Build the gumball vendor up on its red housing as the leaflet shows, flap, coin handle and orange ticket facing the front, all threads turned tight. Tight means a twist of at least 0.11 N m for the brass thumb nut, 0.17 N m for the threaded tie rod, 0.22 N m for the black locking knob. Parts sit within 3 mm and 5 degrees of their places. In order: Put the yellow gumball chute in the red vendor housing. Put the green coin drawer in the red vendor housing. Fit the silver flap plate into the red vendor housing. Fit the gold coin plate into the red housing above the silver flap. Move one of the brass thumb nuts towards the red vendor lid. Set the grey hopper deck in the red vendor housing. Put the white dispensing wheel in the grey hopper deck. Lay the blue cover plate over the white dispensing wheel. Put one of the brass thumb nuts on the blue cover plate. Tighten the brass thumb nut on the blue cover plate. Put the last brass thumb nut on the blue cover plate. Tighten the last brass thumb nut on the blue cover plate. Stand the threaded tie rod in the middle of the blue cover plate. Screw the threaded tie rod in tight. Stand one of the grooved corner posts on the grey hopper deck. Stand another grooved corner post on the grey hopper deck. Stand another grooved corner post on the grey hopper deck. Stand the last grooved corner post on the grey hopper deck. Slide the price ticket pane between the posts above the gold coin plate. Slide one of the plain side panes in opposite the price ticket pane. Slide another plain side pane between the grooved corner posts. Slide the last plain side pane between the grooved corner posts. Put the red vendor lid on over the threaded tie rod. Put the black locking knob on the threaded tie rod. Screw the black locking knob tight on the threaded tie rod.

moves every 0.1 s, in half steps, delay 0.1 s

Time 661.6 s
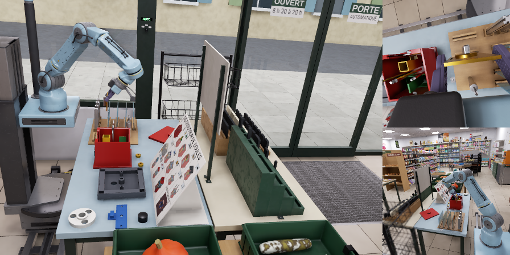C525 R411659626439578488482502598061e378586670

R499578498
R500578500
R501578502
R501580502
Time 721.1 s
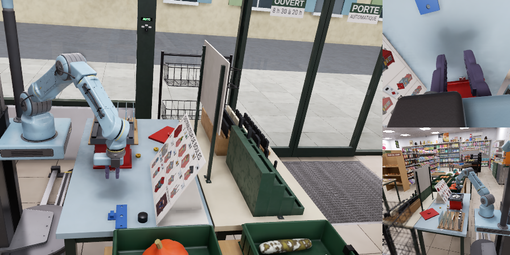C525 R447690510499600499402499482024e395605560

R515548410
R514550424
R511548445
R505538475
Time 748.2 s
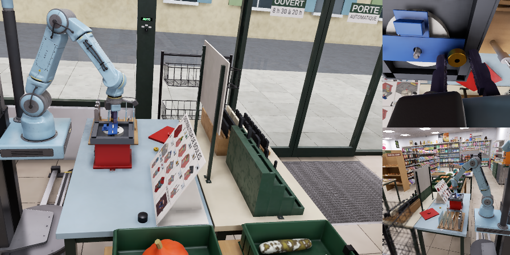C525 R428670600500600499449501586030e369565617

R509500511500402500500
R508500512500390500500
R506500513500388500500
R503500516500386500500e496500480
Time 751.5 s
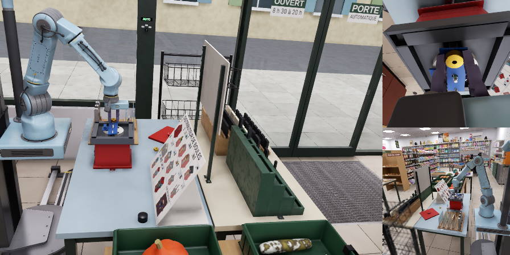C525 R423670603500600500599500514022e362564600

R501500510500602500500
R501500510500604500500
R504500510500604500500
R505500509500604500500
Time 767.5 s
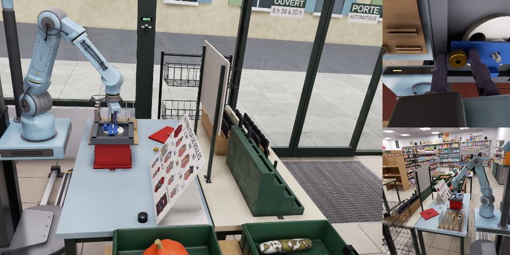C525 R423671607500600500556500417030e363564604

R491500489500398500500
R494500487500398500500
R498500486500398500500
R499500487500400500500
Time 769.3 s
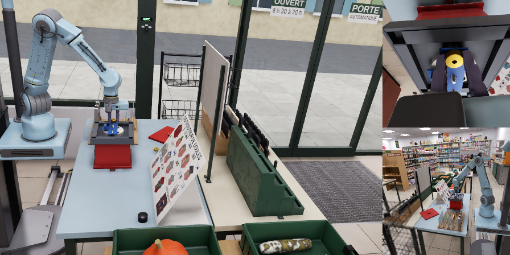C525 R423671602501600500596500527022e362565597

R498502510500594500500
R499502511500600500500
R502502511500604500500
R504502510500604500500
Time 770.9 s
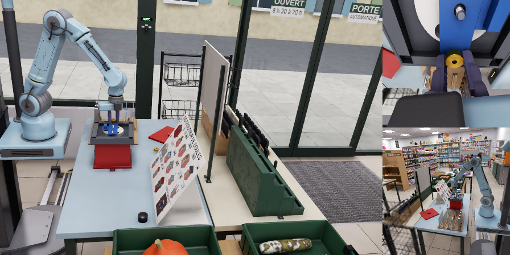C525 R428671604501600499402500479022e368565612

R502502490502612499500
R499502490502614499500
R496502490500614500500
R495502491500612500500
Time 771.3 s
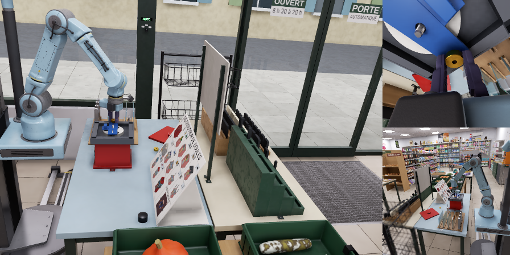C525 R428671601500600499419501559022e369565615

R495502494500594500500
R496502495500570500510
R499500496500540500508
R503500495499510498500
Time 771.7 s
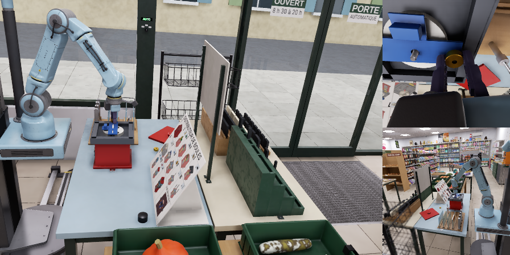C525 R427671600500600499460501592029e369565618

R505500496499482498500
R506500500500458500500
R508500506500430500500
R508500509500408500500
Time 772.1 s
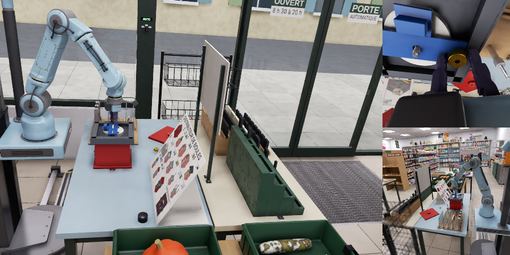C525 R428671600501600499435501576030e369565616

R508500512500398500500
R506500513500394500500
R503500513500396500500e499500480
R501500513500398500500e496500480
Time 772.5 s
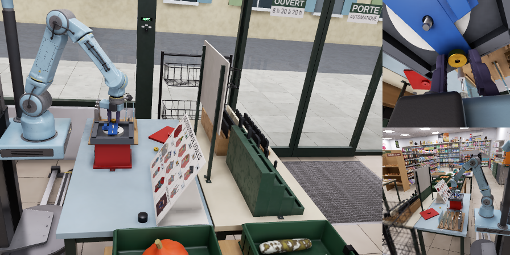C525 R429671603501600499400501508030e369565613

R498500513500398500500
R493500514498396501500
R492500512498396501500
R492500509500400500500
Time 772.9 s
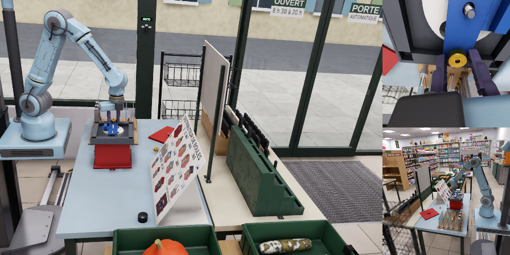C525 R428671605501600499418500443030e368565611

R492500507500416500500
R493500504500438500500
R494500500500466500500
R496500495500488500470
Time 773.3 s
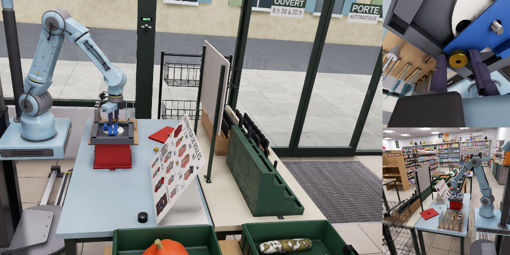C525 R427671607501600500462500408030e366564609

hold
hold
hold
hold
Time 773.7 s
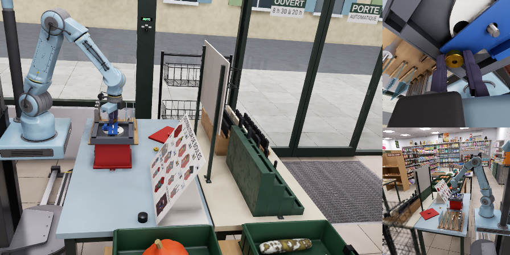C525 R426671606501600500463500407022e366564609

hold
R504500502500524500500
R506500500500550500500
R509500498502574499500
R510500496502588499500
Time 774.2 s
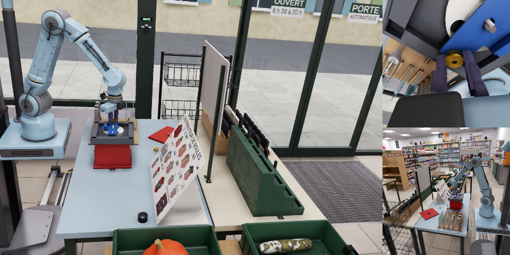C525 R427671605501600499442500419022e367564610

R507500499500566500500
R504500499500538500500
R504500499502534499500
R506500498502546499500
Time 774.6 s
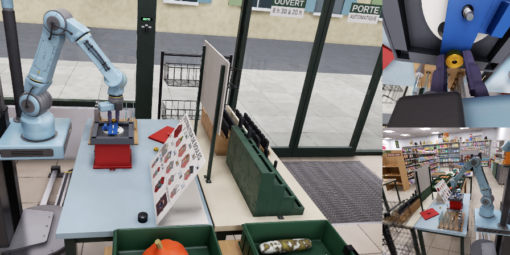C525 R428671605501600499413500451022e368565612

R506500498502548499500
R504500499500542500500
R504500499500536500500
R504500499502530499500
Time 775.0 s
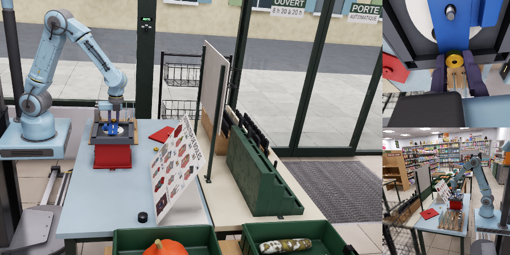C525 R428671604500600499402500480022e368565613

R504500499502518499500
R503500500
hold
hold
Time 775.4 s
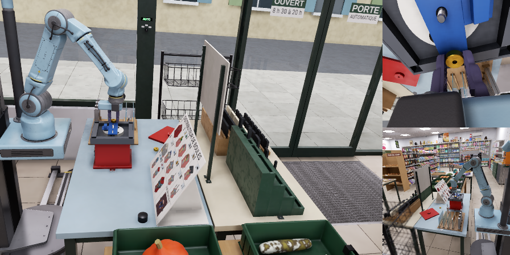C525 R428671603500600500401500490023e368565613

R503500500499518498500
R504500499499530498500
R504500499500522497500
R503500500502510499500
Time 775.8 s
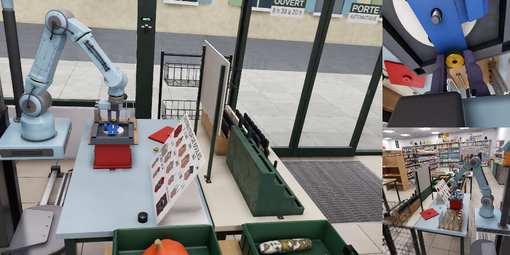C525 R428671603501600499400501503024e368565614

R503500500
hold
R500500500500500500500
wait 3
R500500500500500500510
R500500500500500500508
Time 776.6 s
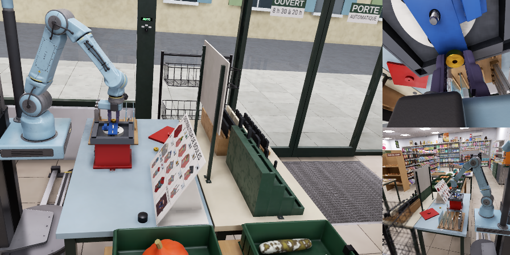C525 R428671603501600499400501504023e368565614

hold
hold
hold
R503488500500502500500
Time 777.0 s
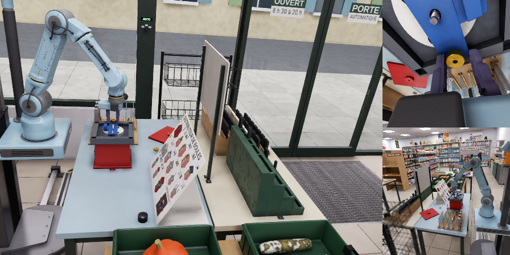C525 R429671603501600499400501504031e368565614

R508472501
R520452504
R535442510500496500500
R561466521500492500500
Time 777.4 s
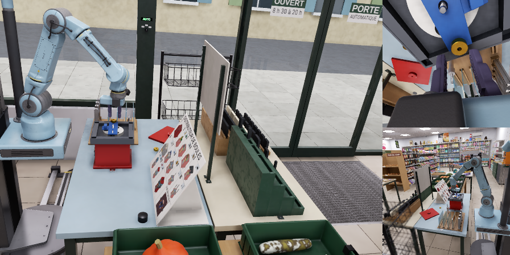C525 R432663604501600499400501504031e366564614

R586504529500488500504
R600528532500488500500
R603532533500488500500
R600534532499488498500
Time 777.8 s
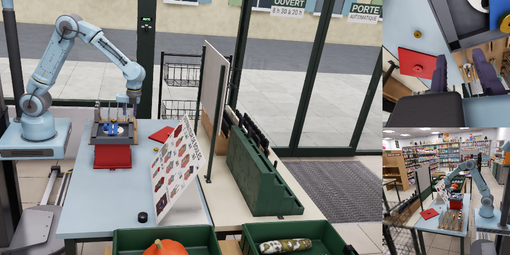C525 R453664611501600499400501495035e382572616

R598538531499488498500
R589548529502488499500
R578560525502490499500
R561570518502492499500
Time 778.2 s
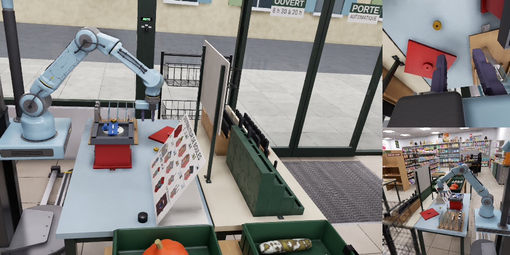C525 R472675617501600499401501486035e400585618

R542570514
R529576509499498498500e544548499
R518578506499498498500
R508582501
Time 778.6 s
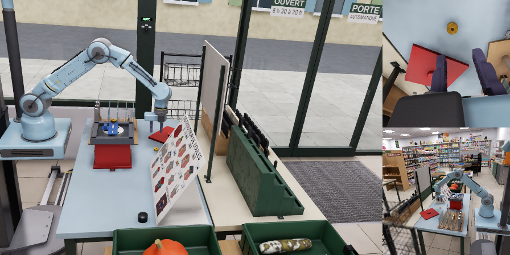C525 R479691619501600499401501484035e410595618

R503576500
R500564500
R500546500
R500524500
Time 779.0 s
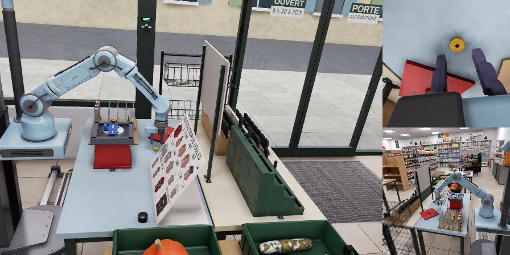C525 R480705619501600499401501484035e416602618

hold
hold
R497516503500498500500
R494530502501498502500
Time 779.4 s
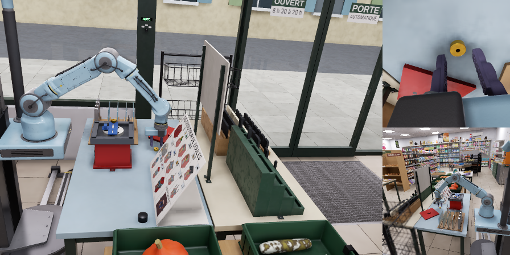C525 R480707619502600499401501483035e416603619

R493532501
R494522500
hold
hold
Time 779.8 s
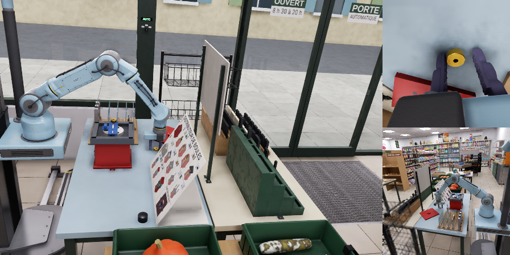C525 R478712620501600500402501483035e418606618

R499500498500500500464
hold
hold
hold
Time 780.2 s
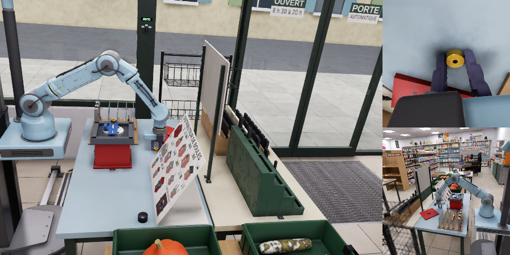C525 R478712619501600500402501483023e418606618

hold
hold
R500484500
R500464500
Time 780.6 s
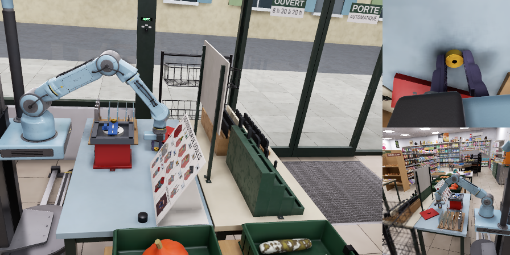C525 R478711619501600500402501483022e417605618

R500438500
R500420500
R500406500
R496400498
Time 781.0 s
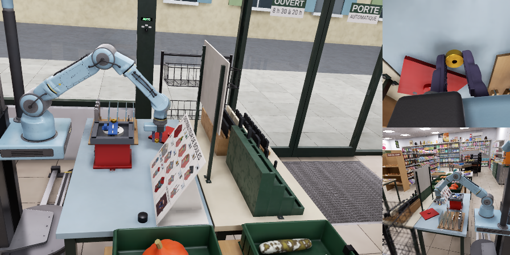C525 R478697619501600500402501483022e413599619

R489400491
R480404480
R465416466e449450478
R452428454e444448472
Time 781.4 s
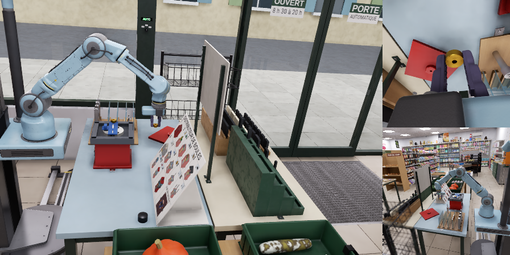C525 R475676616501600500402501483022e404588618

R440446443
R433464439
R429476434
R427482431
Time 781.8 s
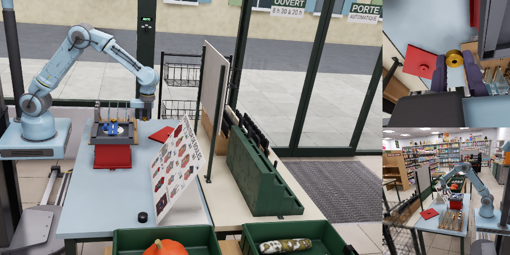C525 R460665602501600500401501483022e388575611

R427484431
R427484431
R426484430
R430486431
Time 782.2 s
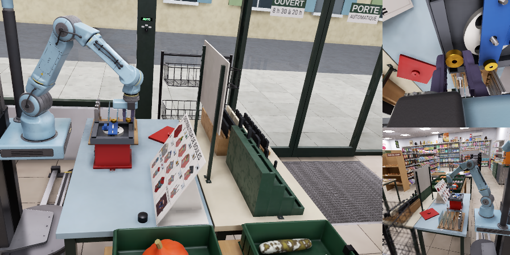C525 R445662589501600500402501483022e378570607

R438498440
R451514455497500500500
R473526475
R492526491500500500500
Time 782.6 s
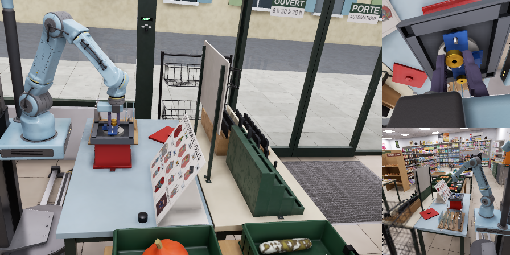C525 R433664577501600499402501483022e370566604

R502518499
R500506500
hold
hold
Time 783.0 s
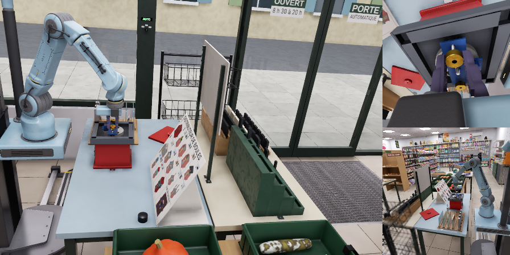C525 R433666577501600499402501483022e371567603

hold
R500504500
R500508500
R500510500
R500510500
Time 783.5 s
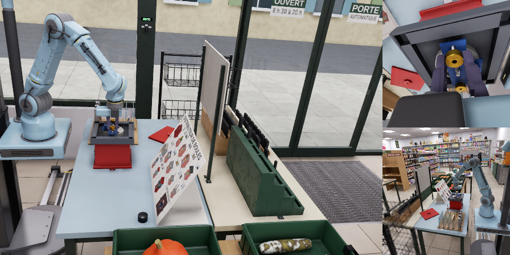C525 R433667577501600499402501482022e372567603

R500510500
R500508500
R500508500
R500508500
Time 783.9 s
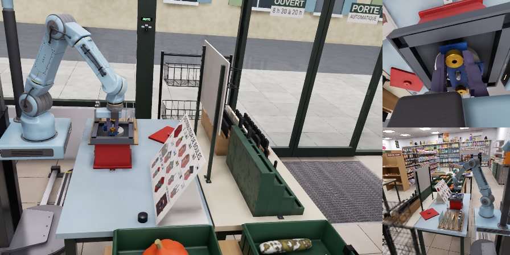C525 R433669577501600499402501483022e373568603

hold
hold
R502502499500520500500
R505500496500542500500
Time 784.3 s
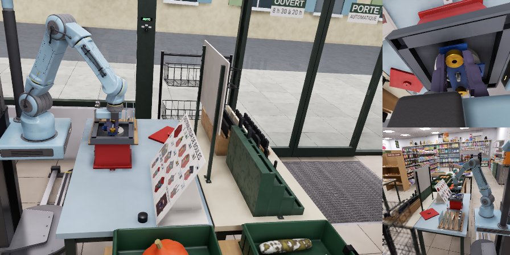C525 R433670577501600499401501488022e373568603

R502500493500566500500
R502500490500586500500
R499500490500594500500e506502510
R498500491499594498500e505502509
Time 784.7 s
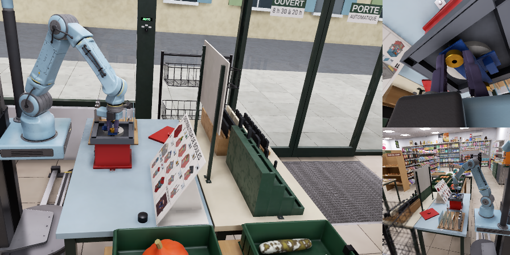C525 R432670575500600499410501544022e375568605

R498500491499596498500
R496500493500592500500
R495500494502592499500
R493500495499592498500
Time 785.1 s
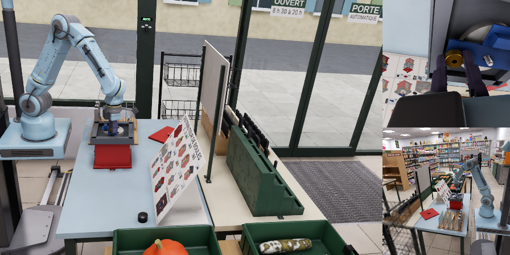C525 R431670574500600499461501592022e376569609

R495500497499574498500
R495500497500554500510
R498500494500528500508
R500500494499506498500
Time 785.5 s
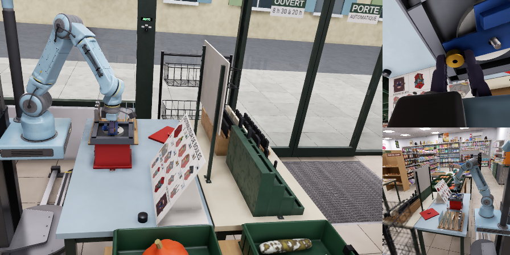C525 R430670573500600499502501600031e377569611

R503500497499478498500
R506500500500450500500
R510500502500420500500
R512500505500398500500
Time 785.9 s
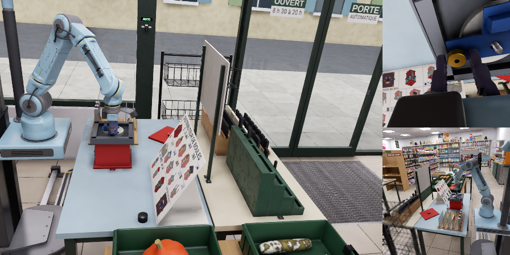C525 R431670573500600499467501594030e377569609

R512500508500390500500
R511500509500388500500
R508500512500386500500
R505500515498388501500
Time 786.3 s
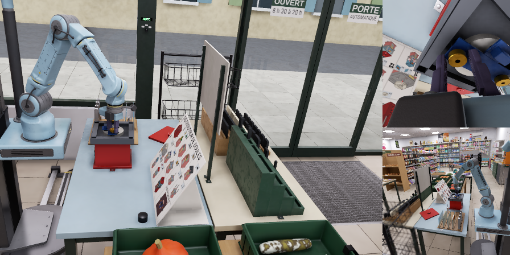C525 R434670575501600499407501537030e375569605

R502500514498388501500e487498479
R498500515500386500500e485496476
R493500514500388500500
R493500514500390500500
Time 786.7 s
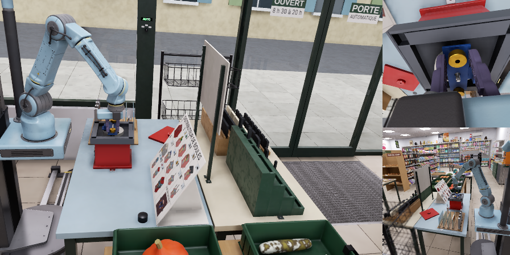C525 R433670578501600499411501455030e373568601

R491500511500388500500
R488500508498390501500
R487500506498392501500
R487500503500394500500
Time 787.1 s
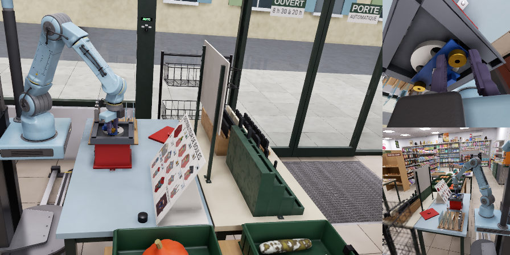C525 R431670580500600499473499404030e370567598

R486500499500392500500
R485500498500390500500
R488500495500392500500
R488500492500396500500e482502473
